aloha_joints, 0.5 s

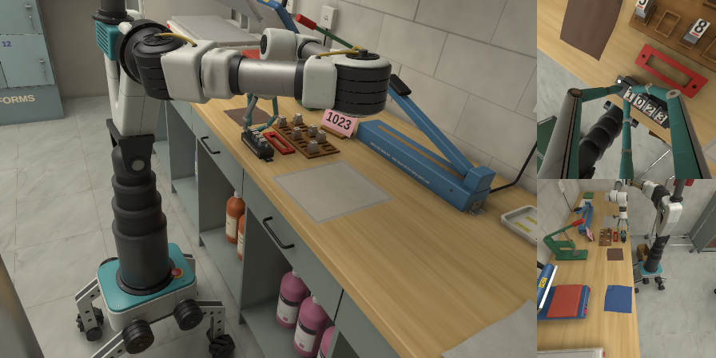R joints 105 54 -101 130 -83 65 -12, 362 -53 911, 2 34 -94, -8 -94 -34, 22, tips 0 -19 199, 14 9 199, -14 9 199. Torso joints 288. Base. Camera -201 -948 1424, 49 68 -55, 84 -54 8
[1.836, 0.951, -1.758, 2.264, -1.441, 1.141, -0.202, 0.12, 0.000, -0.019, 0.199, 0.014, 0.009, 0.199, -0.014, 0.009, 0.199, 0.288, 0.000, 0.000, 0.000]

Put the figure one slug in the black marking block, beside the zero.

[1.853, 0.950, -1.742, 2.264, -1.416, 1.158, -0.201, 0.32, 0.000, -0.035, 0.199, 0.029, 0.019, 0.198, -0.029, 0.019, 0.198, 0.288, 0.000, 0.000, 0.000]
